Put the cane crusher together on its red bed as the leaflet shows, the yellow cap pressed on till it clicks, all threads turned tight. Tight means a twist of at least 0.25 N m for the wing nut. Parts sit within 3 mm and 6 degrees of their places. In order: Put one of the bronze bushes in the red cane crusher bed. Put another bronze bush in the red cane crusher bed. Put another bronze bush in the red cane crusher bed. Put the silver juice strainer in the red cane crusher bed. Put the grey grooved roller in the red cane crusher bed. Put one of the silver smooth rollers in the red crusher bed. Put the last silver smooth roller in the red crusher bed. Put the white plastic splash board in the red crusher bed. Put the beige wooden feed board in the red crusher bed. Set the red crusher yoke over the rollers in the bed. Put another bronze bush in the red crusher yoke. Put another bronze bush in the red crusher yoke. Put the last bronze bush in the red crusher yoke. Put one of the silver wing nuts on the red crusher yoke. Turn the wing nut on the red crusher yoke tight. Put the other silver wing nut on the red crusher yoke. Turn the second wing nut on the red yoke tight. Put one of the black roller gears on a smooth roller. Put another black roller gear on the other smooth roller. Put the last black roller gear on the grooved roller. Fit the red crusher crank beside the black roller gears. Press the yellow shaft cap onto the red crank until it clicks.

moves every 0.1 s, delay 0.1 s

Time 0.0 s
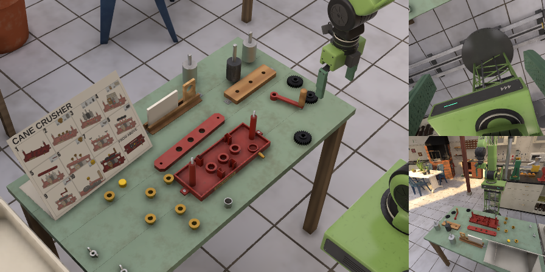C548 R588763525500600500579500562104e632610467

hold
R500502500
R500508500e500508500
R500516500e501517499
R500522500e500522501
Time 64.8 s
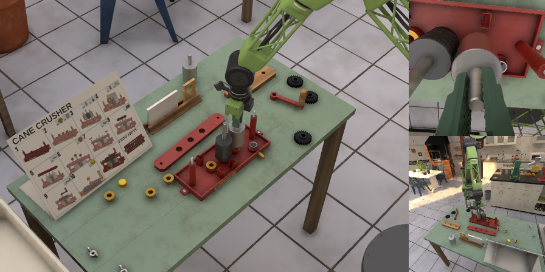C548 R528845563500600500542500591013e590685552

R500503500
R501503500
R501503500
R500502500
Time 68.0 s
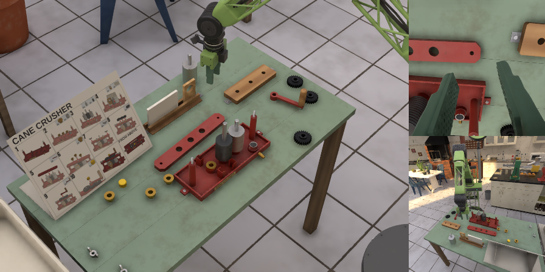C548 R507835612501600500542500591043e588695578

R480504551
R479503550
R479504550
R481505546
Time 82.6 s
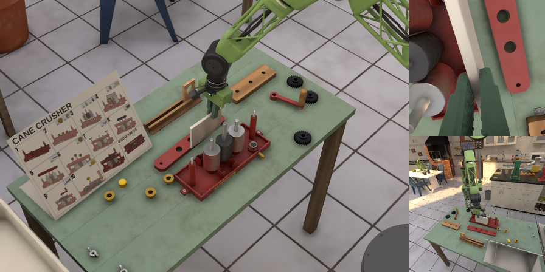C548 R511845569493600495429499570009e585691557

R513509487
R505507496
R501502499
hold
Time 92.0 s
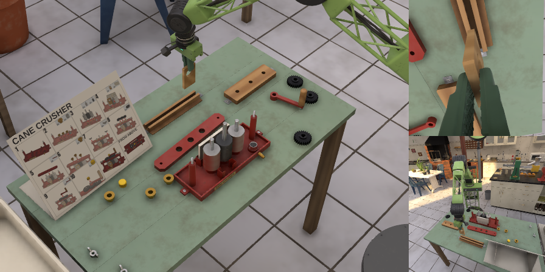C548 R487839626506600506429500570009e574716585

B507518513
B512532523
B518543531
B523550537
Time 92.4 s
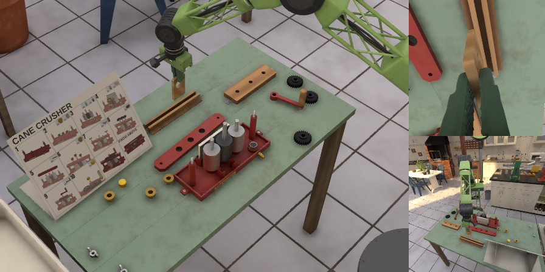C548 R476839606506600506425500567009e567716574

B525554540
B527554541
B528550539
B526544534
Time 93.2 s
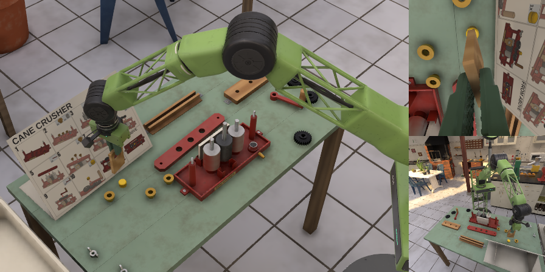C548 R433839527505600508414500551009e528716510

hold
hold
hold
hold
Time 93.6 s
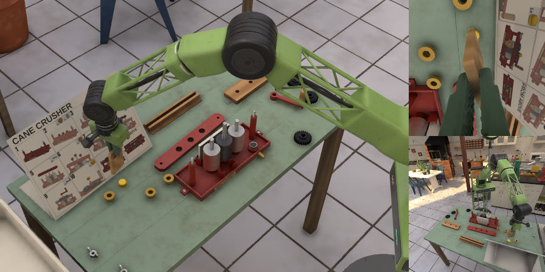C548 R433839528505600507414500551009e528715510

hold
R508493501500501500500
R518485502
R533478504500502500500
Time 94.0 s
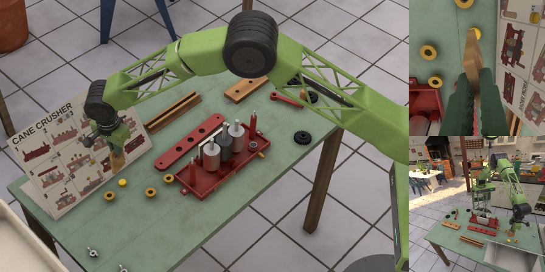C548 R435837528505600508414500551009e528714509

R543478506500504500500
R550478507500504500500
R552479507500504499500
R552480506500504499500
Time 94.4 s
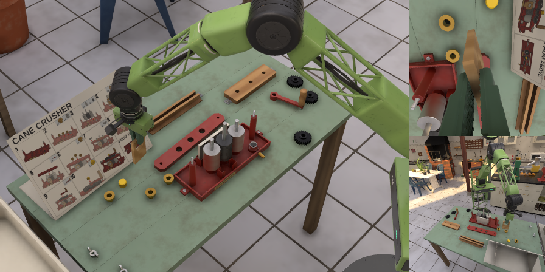C548 R457827531504600507417499556009e544693511

R552481507500504499500
R552480507500504499500
R552481507499505499500
R552481506500505499500
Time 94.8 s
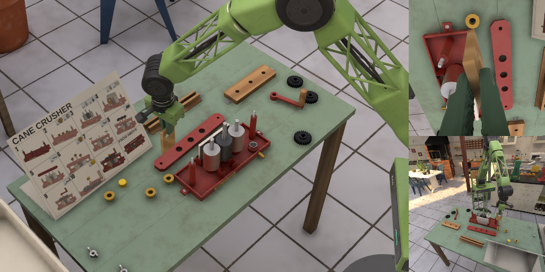C548 R476820534505600507421499561009e556682512

R552482507500504499500
R549485506500504499500
R546491506500504499500
R541499506500503499500
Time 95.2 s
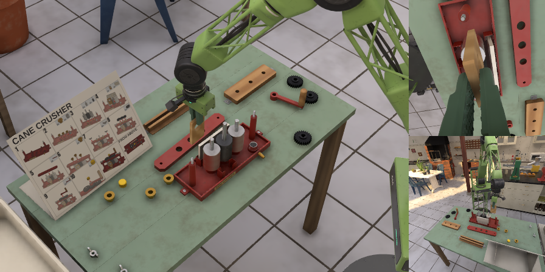C548 R498813537505600507425500566009e572669513

R536508505500503499500
R530518504
R526526503500502500500
R520534503
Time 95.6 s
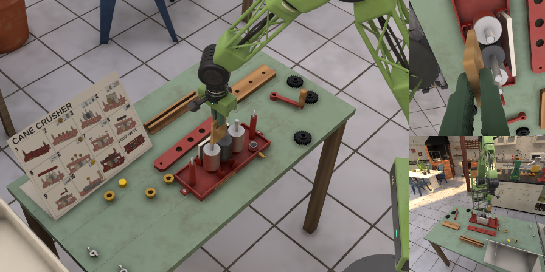C548 R513818539506600506427500569009e579664515

R516540502500501500500
R511547501500501500500
R507550501
R503542500
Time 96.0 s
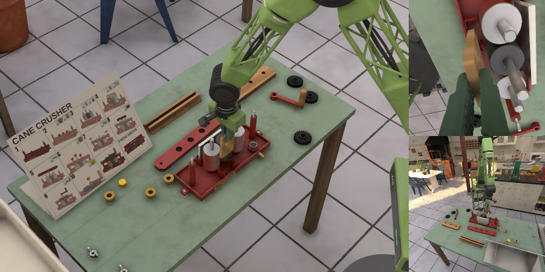C548 R520836540506600506429500570009e571671519

R502530500
R501515500
hold
hold
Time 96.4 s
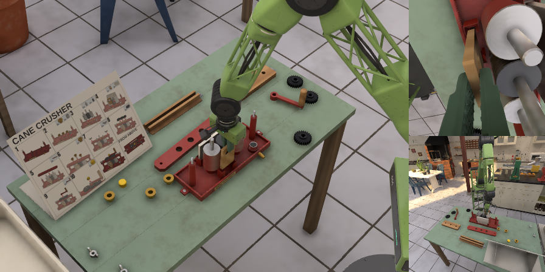C548 R520848540506600506429500570009e562679523

hold
hold
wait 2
R500500501
hold
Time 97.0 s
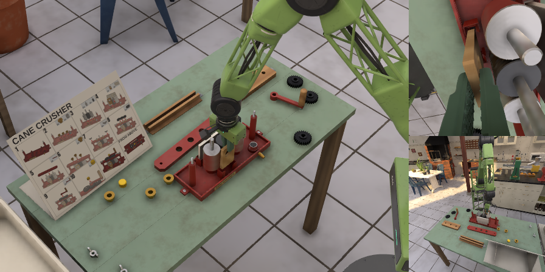C548 R520847540506600506429500570009e562679523

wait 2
R500501500
R500503500
R500505501
R500505501
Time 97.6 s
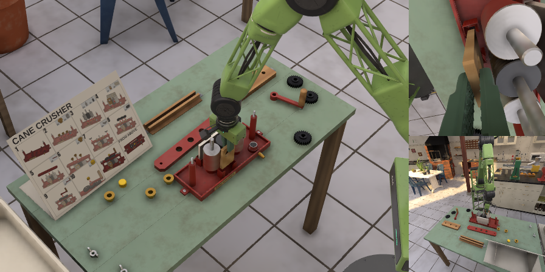C548 R520848540506600506429500570009e562679523

R500505500
R500506500
R500506500
R500506500
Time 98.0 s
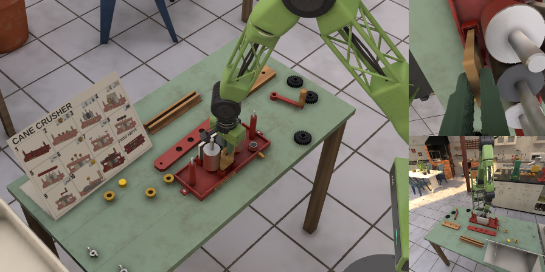C548 R520850541506600506429500570009e560681523

R500505500
R500506500
R500506500
R500505500
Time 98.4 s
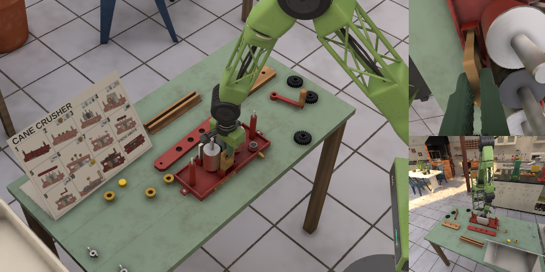C548 R520853541506600506429500570009e558683524

R500505500
R500506500
R500506500
R500506500
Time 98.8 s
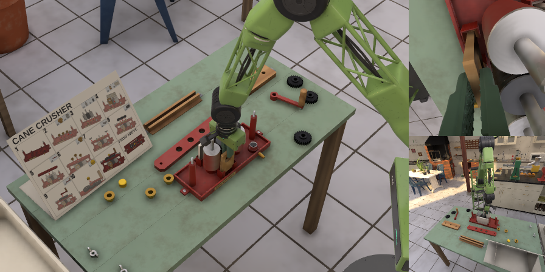C548 R520855541506600506429500570009e556684525

R500506500
R500506500
R500504500
hold
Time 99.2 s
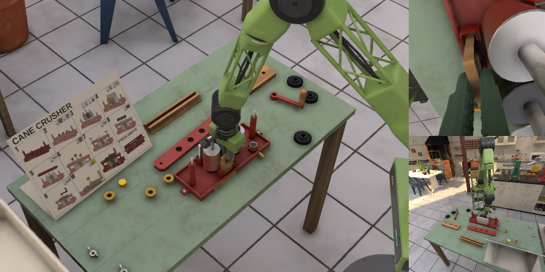C548 R520858541506600506429500570009e554686525

hold
R500501500500501500510
R500501500500501500505
hold
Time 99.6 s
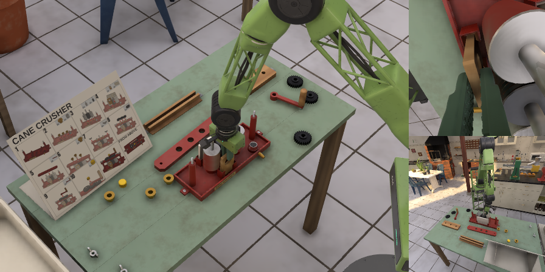C548 R520858541506600506429500571014e554687525

hold
hold
hold
R500495500
R500487500
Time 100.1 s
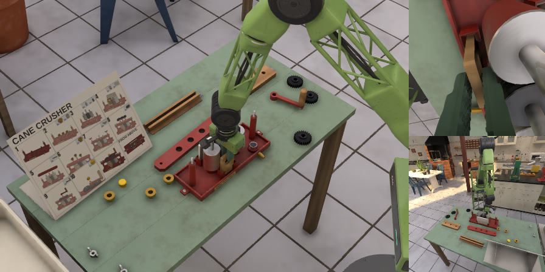C548 R520858541506600506429500571014e554687525

R500478500500500500540
R500473500500500500540
R498467503500500500540
R496460506499499500540
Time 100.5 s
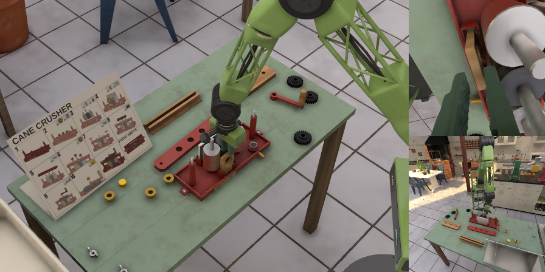C548 R520848541506600506429500571030e563678523

R493458510499499500535
R490463515
R485470521499500501500
R481475527499499501500
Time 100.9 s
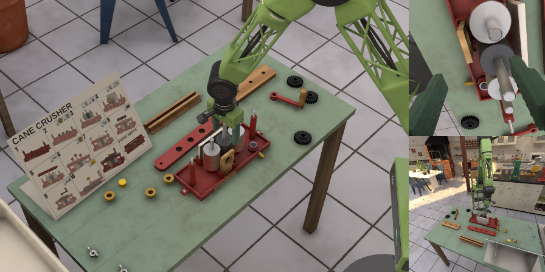C548 R517833545506600506429500570072e571671522

R479481533499499501500
R476488536498499502500
R476496535498499502500
R478502532499498502500
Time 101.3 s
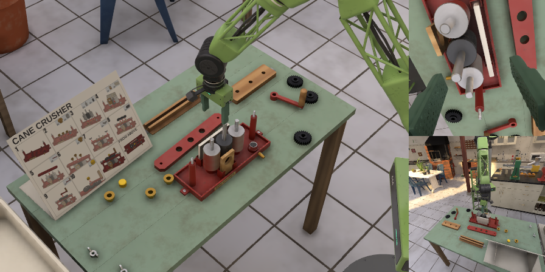C548 R508824558504600503428501569072e574672529

R481510528
R483518526499499501500
R485526522499499501500
R487534519
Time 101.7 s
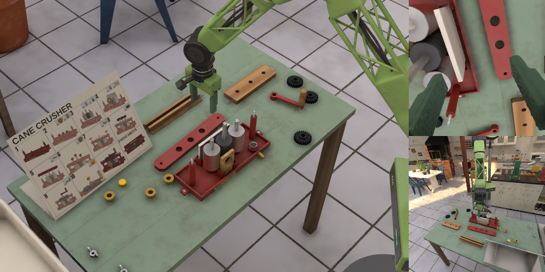C548 R499829572502600501426501567072e566681540

R489541515500500501500
R492547512
R494550509500499501500
R496551506
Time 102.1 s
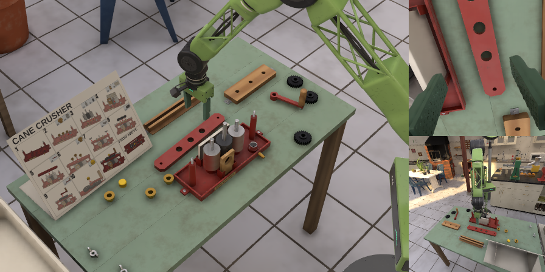C548 R495845578501600500426501567072e558691546

R498545504500500501500
R500535501
R501522500
R500510500
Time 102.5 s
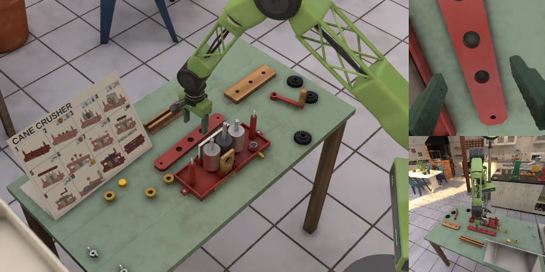C548 R494865580501600500425501567072e549704552

R500502500
hold
hold
R493505492
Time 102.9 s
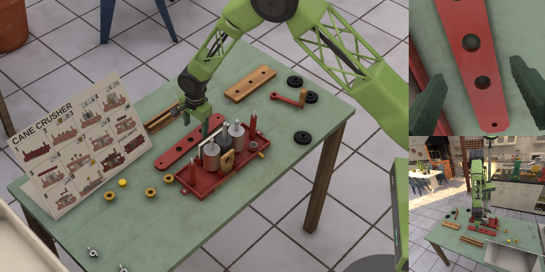C548 R494867580500600500425500567072e548706552

R487511485
R488516487
R494518494
R498517498
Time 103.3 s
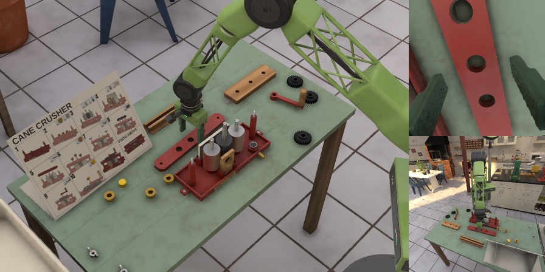C548 R490871575500600500425500567072e544709550

R499515499
R501508500
hold
R500500500
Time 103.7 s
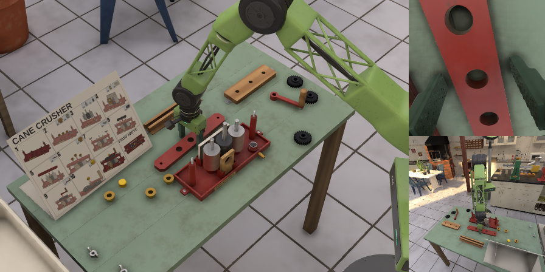C548 R489877575500600500425500567072e541714550

R500500500500500500466
hold
R500500500
hold
